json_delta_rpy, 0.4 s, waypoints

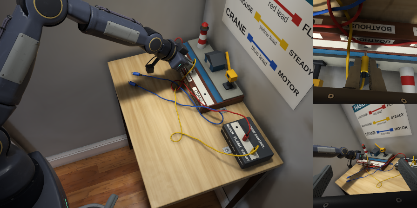R 366 -107 1136, 66 75 -7, 69 -64 -34, 110. L 691 394 875, 70 -2 -72, 3 100 0, 12. Camera 363 -184 1545, 18 55 -81, 94 -34 -2

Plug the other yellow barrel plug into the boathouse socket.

{"right": {"position": {"x": 0.1, "y": 0.0, "z": 0.0}, "rotation": {"roll": 0.0, "pitch": -0.1, "yaw": 0.0}}, "left": {"position": {"x": -0.6, "y": 0.0, "z": -4.4}, "rotation": {"roll": 0.0, "pitch": 0.1, "yaw": 0.0}, "grip": 0.00}}
